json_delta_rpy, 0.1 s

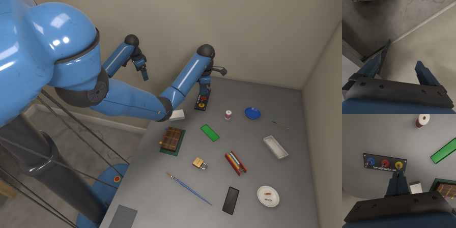R 609 -148 109, 0 0 -100, -67 -74 0, 5. L 526 254 57, 12 1 -99, 24 97 4, 94. Base. Camera -10 -620 834, 42 50 -76, 72 -69 -5

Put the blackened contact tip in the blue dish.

{"right": {"position": {"x": 0.3, "y": 0.0, "z": -0.6}, "rotation": {"roll": 0.0, "pitch": 0.0, "yaw": -10.0}, "grip": 0.00}}
